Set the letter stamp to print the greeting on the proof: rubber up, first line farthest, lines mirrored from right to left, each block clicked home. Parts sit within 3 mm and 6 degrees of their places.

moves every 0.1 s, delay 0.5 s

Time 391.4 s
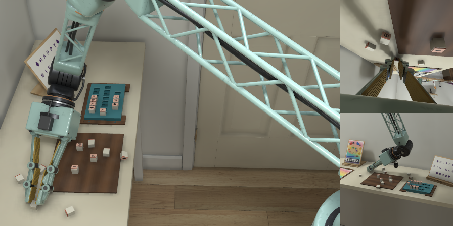C545 R413751428482557420598500478017e475601457

R508499506512513494500
R508500506512513494500
R508500506512514493500
R507500506511514492500
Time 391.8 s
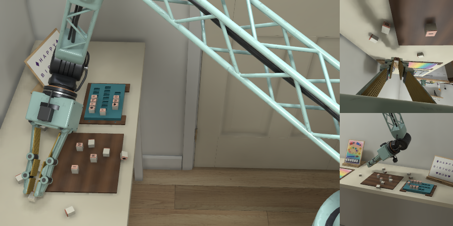C545 R414742429477562425596501471017e478587455

R508499506511513492500
R508500506511513491500
R507500506511514491500
R507500506510514490500
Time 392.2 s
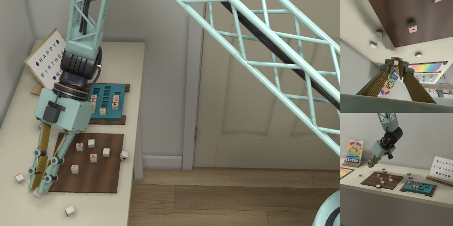C545 R418742432467576444586501450017e483568448

R508500505509514490500
R508500505509514489500
R507500505508513489500
R506500504507511490500
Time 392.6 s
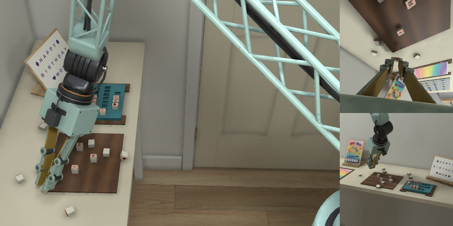C545 R421742434465585460576500435017e484560442

R505501504506510491500
R504500503505509492500
R503500503504508493500
R504501503503508493500
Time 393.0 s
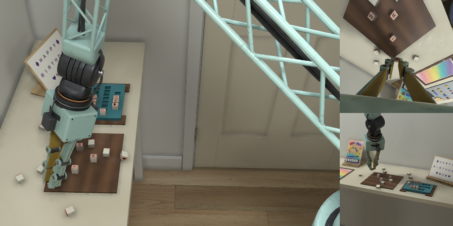C545 R425742437472594480558500419017e482551430

R504501503503508493500
R504500503503507494500
R504500502503508493500
R505500503503509492500
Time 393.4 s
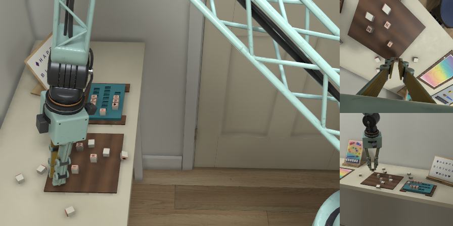C545 R427742439481598491545500411017e480549424

R506501504503510491500
R507501505503511490500
R507500505503513489500
R508500505503514488500
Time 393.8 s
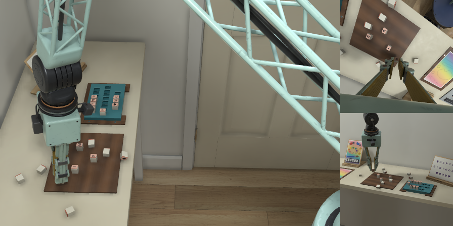C545 R429742440489599496535500406017e478549421

R509500506503514487500
R509500506502514486500
R508500505501514487500
R508500505500514487500
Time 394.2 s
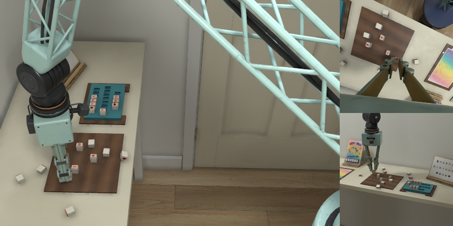C545 R432742442502600500520499402017e475551418

R508501505499514487500
R508501505498514488500
R508501504497514488500
R508500505496514488500
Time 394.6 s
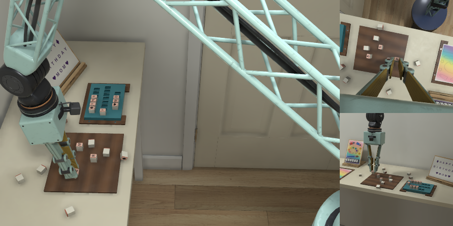C545 R435742444518598500502500400017e471556418

R508500504496514488500
R508505504495513489500
R507510503495512490500
R505515502496509493500
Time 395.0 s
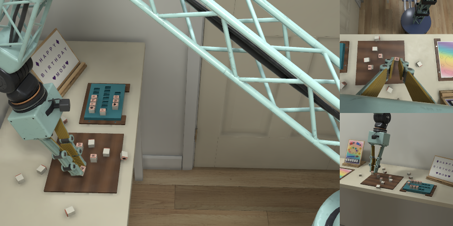C545 R438742447535593494481501402017e468565421

R502515500
R501511500
R500505500
hold
